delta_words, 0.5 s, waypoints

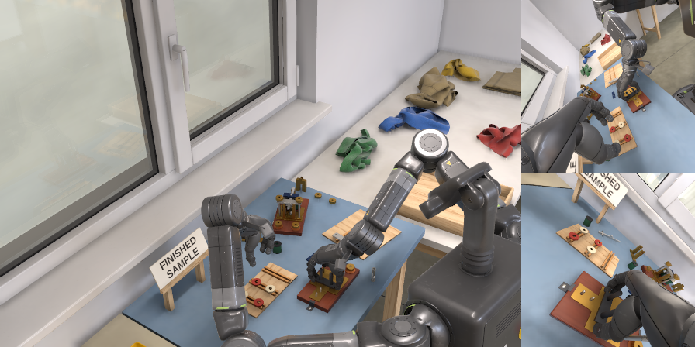R 141 1133 1183, 0 100 1, -82 0 57, 56, tips 15 9 125, 23 80 125, 6 80 125, -10 43 56, -22 42 51. L -37 919 1056, 1 100 0, -55 0 -83, 39, tips 15 -20 125, 24 -74 125, 7 -74 126, -10 -40 66, -22 -39 59. Base. Camera 1167, -2 54 84, 100 4 0

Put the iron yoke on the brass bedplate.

R right 0 tipaway 0 open 13t500493500i500509500m500509500r500499501l500499501 L right 0 open 1t500500500i500500500r500500499l500500500
